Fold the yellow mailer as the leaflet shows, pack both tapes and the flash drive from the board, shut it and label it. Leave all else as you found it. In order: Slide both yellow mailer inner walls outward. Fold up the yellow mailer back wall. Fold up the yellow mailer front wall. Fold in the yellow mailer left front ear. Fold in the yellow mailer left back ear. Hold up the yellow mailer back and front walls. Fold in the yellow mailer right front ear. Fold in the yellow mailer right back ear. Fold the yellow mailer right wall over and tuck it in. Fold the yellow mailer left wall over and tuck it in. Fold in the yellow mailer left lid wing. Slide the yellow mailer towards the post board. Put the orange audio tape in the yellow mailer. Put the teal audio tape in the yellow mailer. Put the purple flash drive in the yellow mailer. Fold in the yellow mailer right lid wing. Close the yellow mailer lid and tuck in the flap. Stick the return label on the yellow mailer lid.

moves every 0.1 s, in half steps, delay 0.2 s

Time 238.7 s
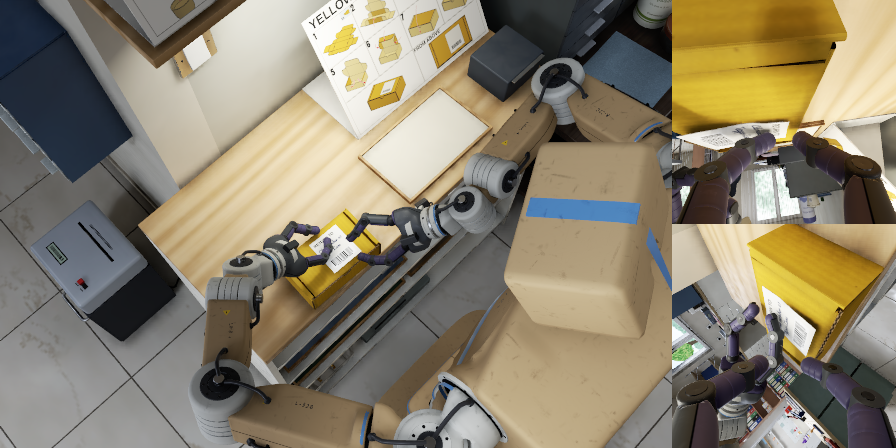C565 R487809379416553491547563438022t500481646i500520647e582764432 L467816386551563558432488572018t500516646i500481648e441745294

R491512515458496475500t500503499i500496499 L489492493i500505498
R489514511458496475500t500509497i500488496 L487498493i500508498
R491516509460498477500t500496502i500505503 L488500495i500507498
R492518503468498480500t500503500i500496499 L494498496
R496520498479498486500t500496502i500506503 L500500498i500502499
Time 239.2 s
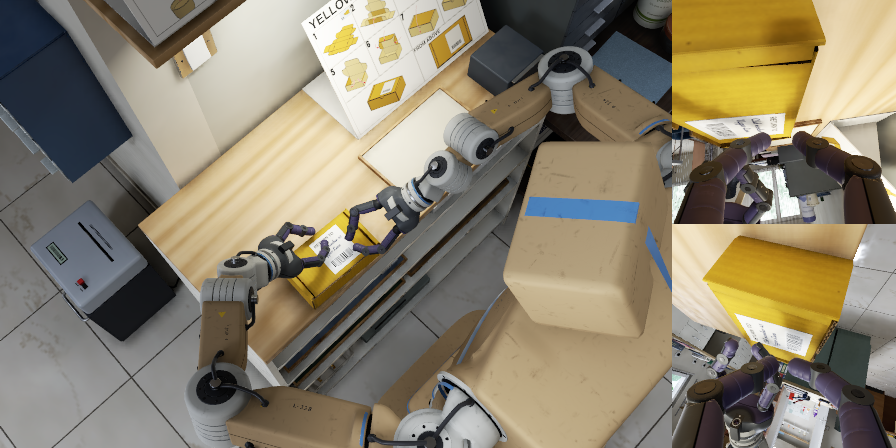C565 R484813382429562467558525422003t500489644i500509643e582760433 L464815385551563559432488572016t500516646i500483648e440744292

R498522498487498493500t500498501 L504508498
R502524500496500496500 L504518498
R504516500 L504516498
R502506502
R493506513i500503501 L509504489
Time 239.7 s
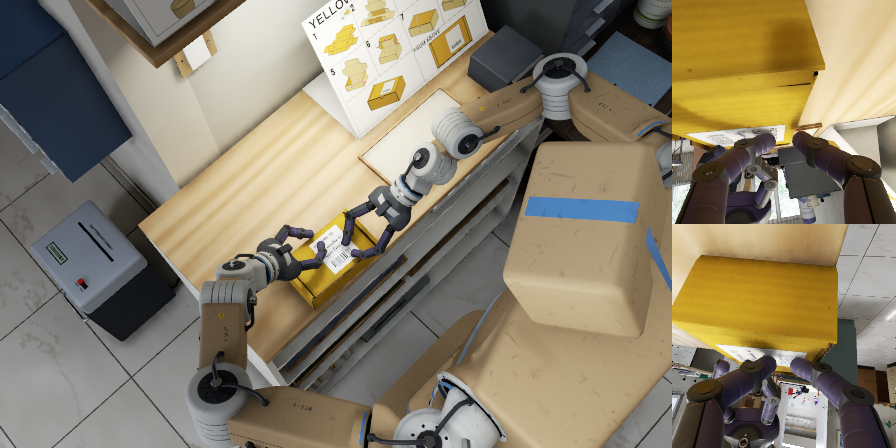C565 R483818381434563460560512421011t500485646i500513645e580762431 L464817385551563559432488572013t500516646i500486646e440745293

R484504523i500504502 L516506479
R478504530 L524504472
R478506532 L526504470i500494503e494494480
R478506532i500499501 L526504470i500493503
R482504529i500497501 L522500472i500492504
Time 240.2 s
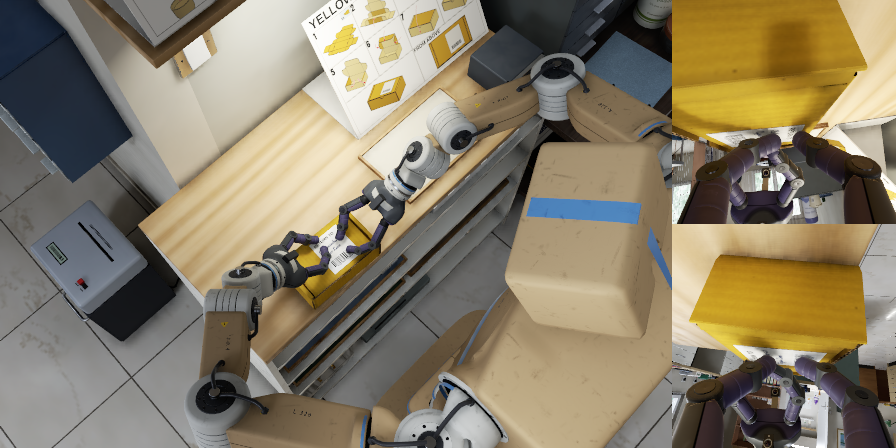C565 R479817386434563459560511421017t500485646i500518647e578761430 L468818380551563559432488572009t500516646i500490645e439745288

R492488523 L513484481i500491504
R507472514i500494500 L499466486i500490503
R533458512504500502500 L476456472500500504500i500496501
R558458518506500500500i500498499e545468533 L456456449498500506500i500501499
R570460521506502498500i500500499 L447460436496498506500i500504499
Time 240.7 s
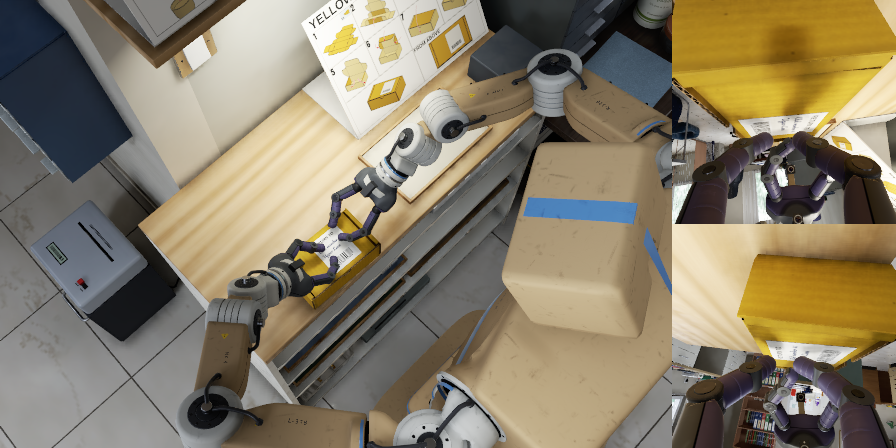C565 R479813391434564460560512421013t500485646i500515648e579758432 L468813375550564559432487572018t500516646i500481648e438741282

R570462523506502496500 L445462436496498504500
R570466525506500496500 L443464438496500506500i500502499
R568464525506500498500 L441464438496500506500i500501499
R570464523506500498500 L441464436496500506500
R566466521504500496500 L447464440498500504500
